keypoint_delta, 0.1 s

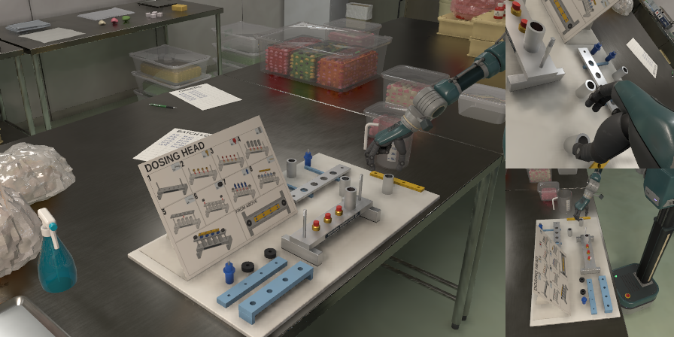R 383 747 1477, 0 100 -1, -99 0 14, 60, tips 14 9 125, 23 84 125, 6 84 125, -10 41 66, -22 39 60. Base. Camera 861, -1 45 89, 100 1 0

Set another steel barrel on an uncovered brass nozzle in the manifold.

R517514520497501501506501500t500500500i500500500m500500500r500500500l500500500 B500500500
